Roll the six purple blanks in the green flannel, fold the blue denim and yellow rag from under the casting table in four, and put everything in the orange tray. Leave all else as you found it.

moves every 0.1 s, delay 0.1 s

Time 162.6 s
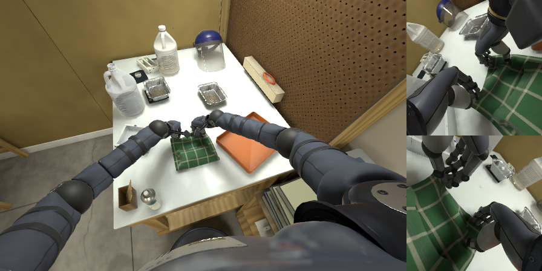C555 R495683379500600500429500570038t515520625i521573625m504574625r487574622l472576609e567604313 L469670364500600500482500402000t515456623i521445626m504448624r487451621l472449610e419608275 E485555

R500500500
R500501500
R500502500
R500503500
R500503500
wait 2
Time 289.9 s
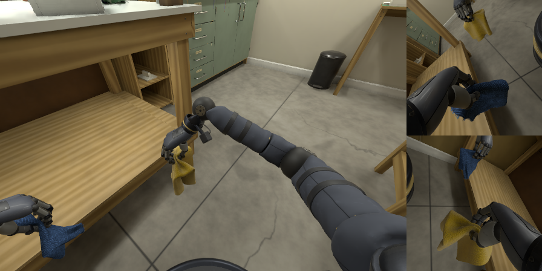C542 R477620348501600500403501476012t511538623i521564625m504566625r487562622l472563609e567592321 L391622290500600499440499420000t517455622i521439625m504442625r488445621l473444610e367563195 E486542

hold
hold
hold
hold
hold
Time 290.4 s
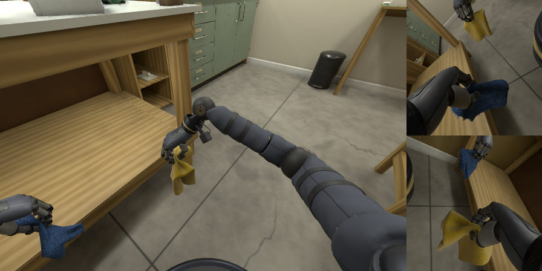C542 R477620348501600500403501476012t511538623i521564625m504566625r487562622l472563609e567592321 L391622290500600499440499420000t517455622i521439625m504442625r488445621l473444610e367563195 E486542

hold
hold
hold
hold
hold
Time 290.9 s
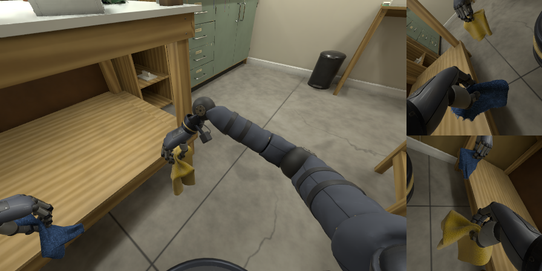C542 R477620348501600500403501476012t511538623i521564625m504566625r487562622l472563609e567592321 L391622290500600499440499420000t517455622i521439625m504442625r488445621l473444610e367563195 E486542

hold
hold
hold
hold
hold
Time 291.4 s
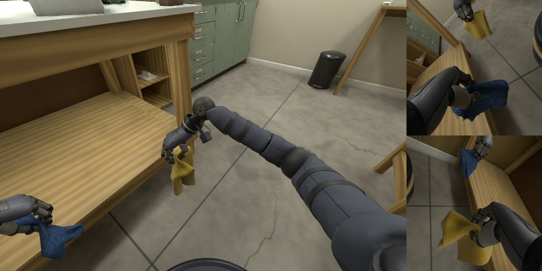C542 R477620348501600500403501476012t511538623i521564625m504566625r487562622l472563609e567592321 L391622290500600499440499420000t517455622i521439625m504442625r488445621l473444610e367563195 E486542

hold
hold
hold
hold
hold
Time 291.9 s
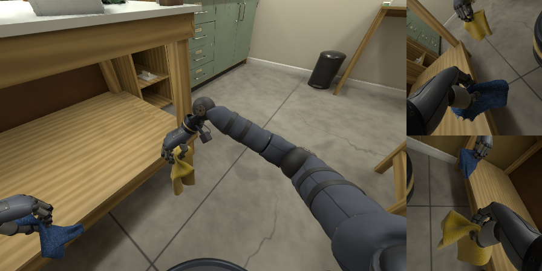C542 R477620348501600500403501476012t511538623i521564625m504566625r487562622l472563609e567592321 L391622290500600499440499420000t517455622i521439625m504442625r488445621l473444610e367563195 E486542

hold
R502500499500503500500 L503499501500499500500
R505499497500505500500 L506499502500498500500
R508499496500508500500 L509499503500497500500
R510499495500511500500 L512499503500497500500
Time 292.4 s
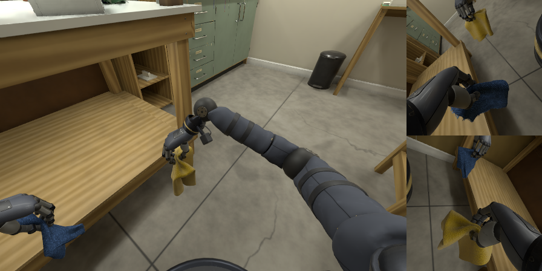C542 R479620347501600500401501483012t511538623i521564625m504566625r487562622l472563609e570593320 L393622291500600499443499418000t517455622i521439625m504442625r488445621l473444610e367563195 E486542

R511499494500513500500 L514498504500496500500e497493505
R513499493500514501500 L515498505500495500500e498492506
R513499493500515501500 L517498505500495500500
R513499493500515500500 L517498505501495500500
R513499493500514500500 L516498505501495500500
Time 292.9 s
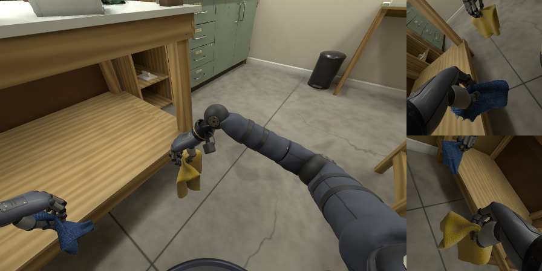C542 R486619343500600500400500509012t510538622i521564625m504566625r487562622l472563609e580595316 L401621293500600499450499414000t517455622i521439625m504442625r488445621l473444610e366560199 E486542

R513499492500514500500 L516498505500495500500
R513499493500515500500 L516498505500495500500
R514499493500515500500 L516498505500495500500
R513499493500515500500 L516498505500495500500
R513499493499515499500 L516498505500495500500
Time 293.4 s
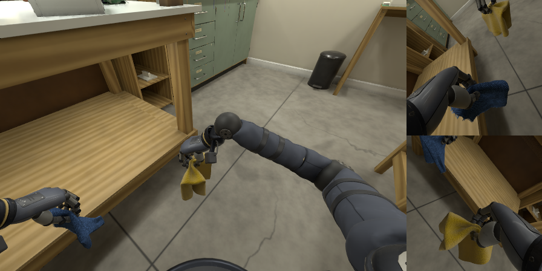C542 R493619339500600500406500535011t509538622i521563624m504566625r487562622l472563609e589596311 L410620296500600499458499409000t517455622i521439625m504442625r488445621l473444610e365557204 E486542

R513499493499514499500 L516499504500495500500
R513499493500514500500 L516498505501495500500
R513499493500515500500 L516498505501495500500
R513499493500515500500 L516498505500495500500e497498518
R513499493500515500500 L516498505500495500500
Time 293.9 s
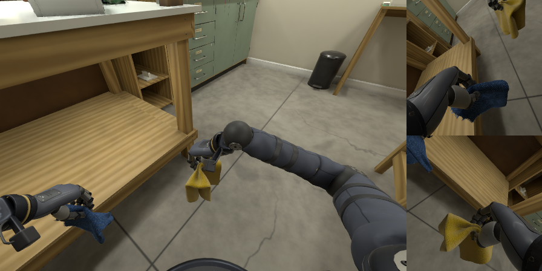C542 R500618335500600500419500559011t509538622i521563624m504566625r487562622l472563609e594596308 L418619299500600500467500406000t517455622i521439625m504442625r488445621l473444610e363555213 E486542

R514499493500515500500 L516499504500495500500
R513499492500514500500 L516498505500495500500
R513499492500514499500 L516498505500495500500
R513499493500515499500 L516498505500495500500
R513499493500515500500 L516498505500495500500
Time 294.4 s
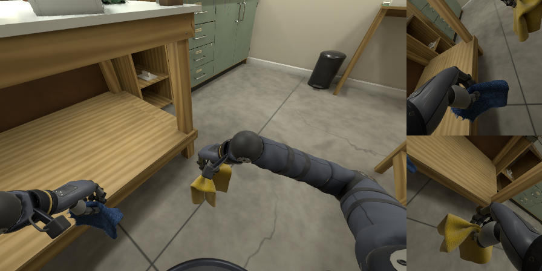C542 R507618332500600500438500578011t508538622i521563624m504566625r487562622l472563609e598597305 L427618302500600500476500403000t516455622i521439625m504442625r488445621l473444610e363553224 E486542

R513499493500515500500 L516498505500495500500
R513499493500515500500 L516498505500495500500
R513499493500514500500 L516499505500495500500
R513499493500514499500t509515495 L516499505500495500500e505494526
R512499494500514499500i499492498 L515498504501496500500
